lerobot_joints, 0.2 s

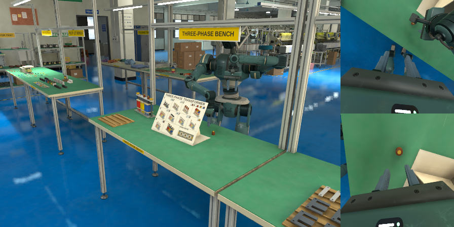R joints 69 4 -84 60 -110 84 135, 520 4 877, -1 0 -100, 98 19 -1, 41. L joints 107 36 -93 106 -75 93 -110, 421 123 1124, 0 0 -100, 0 -100 0, 43. Torso joints 459. Base. Camera 2178 600 1506, -83 -46 -30, -48 88 0
{"right_j1.pos": 69.2, "right_j2.pos": 4.3, "right_j3.pos": -83.9, "right_j4.pos": 60.5, "right_j5.pos": -109.8, "right_j6.pos": 84.0, "right_j7.pos": 135.3, "right_grip.pos": 37, "left_j1.pos": 107.5, "left_j2.pos": 36.4, "left_j3.pos": -93.2, "left_j4.pos": 106.4, "left_j5.pos": -74.7, "left_j6.pos": 93.1, "left_j7.pos": -109.9, "left_grip.pos": 39, "t1.pos": 459.1, "forward.pos": 0.0, "left.pos": 0.0, "turn_left.pos": 0.0}

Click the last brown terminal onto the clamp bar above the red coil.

{"right_j1.pos": 68.7, "right_j2.pos": -2.9, "right_j3.pos": -84.7, "right_j4.pos": 50.1, "right_j5.pos": -110.3, "right_j6.pos": 81.3, "right_j7.pos": 129.5, "right_grip.pos": 37, "left_j1.pos": 107.5, "left_j2.pos": 36.3, "left_j3.pos": -93.2, "left_j4.pos": 106.4, "left_j5.pos": -74.7, "left_j6.pos": 93.1, "left_j7.pos": -109.8, "left_grip.pos": 39, "t1.pos": 459.1, "forward.pos": 0.0, "left.pos": 0.1, "turn_left.pos": 0.0}
